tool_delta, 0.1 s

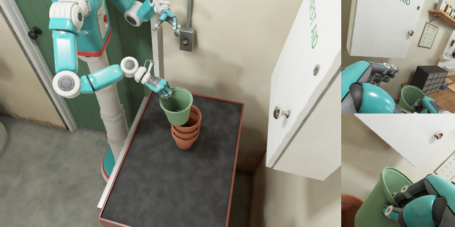R -5 707 615, 53 84 -7, 68 -48 -56, 0, tips 11 24 83, 14 34 83, 3 31 82, -8 29 81, -19 31 73. L -21 558 768, -33 28 -90, -91 14 38, 63, tips 10 8 81, 14 -69 82, 3 -70 83, -8 -70 80, -19 -69 68. Camera 1015, 0 80 60, 100 0 0

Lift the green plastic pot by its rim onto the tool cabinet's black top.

R454485488499493511500t500510496i499494498m500500500r500500500l498500500 L500501501500500500500
